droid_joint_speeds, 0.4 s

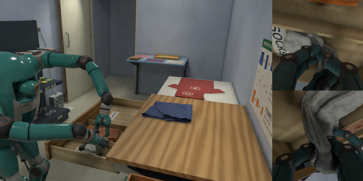R joints 70 35 -55 62 104 -52 -128, 604 -15 813, 13 73 -68, -87 41 28, 0, tips 0 -7 146, 12 4 147, -12 6 147. L joints 106 31 -122 63 -28 41 26, 570 28 796, -2 -41 -91, 99 10 -7, 0, tips 0 5 146, 12 -2 147, -12 -5 147. Torso joints 458. Base. Camera 1058 -954 1476, -26 91 -33, 96 29 3

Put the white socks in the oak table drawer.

[0.00, 0.00, 0.00, -0.01, 0.00, 0.00, 0.00, 1.00, 0.000, 0.000, 0.000, 0.000, 0.000, 0.000, 0.000, 0.000, 0.000, 0.09, 0.08, -0.09, 0.35, -0.06, -0.36, 0.15, 1.00, 0.000, 0.000, 0.000, 0.000, 0.000, 0.000, 0.000, 0.000, 0.000, 0.000, 0.000, 0.000, 0.000]
